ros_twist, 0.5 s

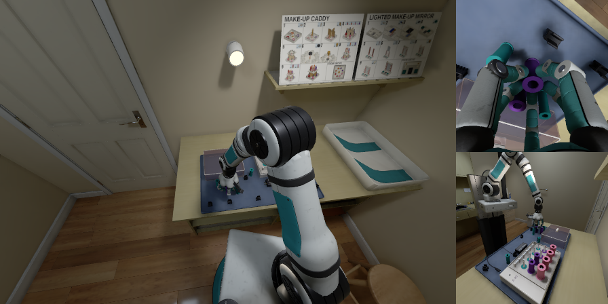R 427 262 70, 0 0 -100, 13 99 0, 30, tips 0 -22 146, 22 -7 147, 15 20 146, -13 18 147, -21 -7 147. Base. Camera 19 201 868, 64 10 -76, 16 -99 0

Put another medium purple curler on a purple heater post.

twist: {linear: {x: 0.039, y: -0.036, z: 0.133}, angular: {x: 0.00, y: 0.00, z: 0.02}}
gripper: {position: 0.012}
thumb: {thumb_x: 0.000, thumb_y: 0.013, thumb_z: -0.007}
index: {index_x: -0.021, index_y: 0.005, index_z: -0.009}
middle: {middle_x: -0.012, middle_y: -0.016, middle_z: -0.009}
ring: {ring_x: 0.012, ring_y: -0.016, ring_z: -0.009}
little: {little_x: 0.021, little_y: 0.007, little_z: -0.010}
cmd_vel: {linear: {x: 0.000, y: 0.000}, angular: {z: 0.000}}
